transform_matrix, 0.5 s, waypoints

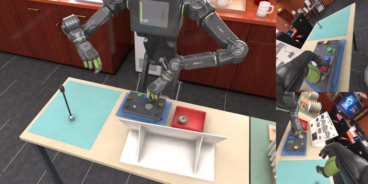R 498 -177 1084, 0 0 -100, 50 87 0, 31, tips 15 24 124, 24 70 125, 6 70 125, -10 40 66, -21 40 59. L 391 97 861, 0 0 -100, -71 70 0, 14, tips 15 -32 124, 24 -61 125, 6 -61 125, -9 -40 63, -21 -39 57. Base. Camera 1280 328 1789, -68 -25 -69, -32 95 -2
right matrix: -0.866 0.500 -0.002 0.498 0.500 0.866 0.002 -0.177 0.003 0.001 -1.000 1.084; gripper: 0.031; thumb: 0.015 0.024 0.124; index: 0.024 0.070 0.125; middle: 0.006 0.070 0.125; ring: -0.010 0.040 0.066; little: -0.021 0.040 0.059
left matrix: -0.705 -0.709 0.000 0.391 -0.709 0.705 0.000 0.097 0.001 0.000 -1.000 0.861; gripper: 0.014; thumb: 0.015 -0.032 0.124; index: 0.024 -0.061 0.125; middle: 0.006 -0.061 0.125; ring: -0.009 -0.040 0.063; little: -0.021 -0.039 0.057
base: 0.000 0.000 0.000

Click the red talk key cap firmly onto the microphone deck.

right matrix: -0.866 0.500 -0.002 0.498 0.500 0.866 -0.001 -0.177 0.001 -0.002 -1.000 1.084; thumb: 0.016 0.024 0.124; index: 0.024 0.069 0.125; middle: 0.006 0.069 0.125; little: -0.022 0.040 0.059
left matrix: -0.703 -0.711 0.003 0.391 -0.711 0.703 -0.002 0.096 -0.001 -0.003 -1.000 0.865; gripper: 0.000; thumb: 0.017 -0.048 0.119; index: 0.022 -0.052 0.122; middle: 0.006 -0.053 0.122; ring: -0.010 -0.040 0.058; little: -0.021 -0.040 0.053
base: 0.001 0.000 0.000
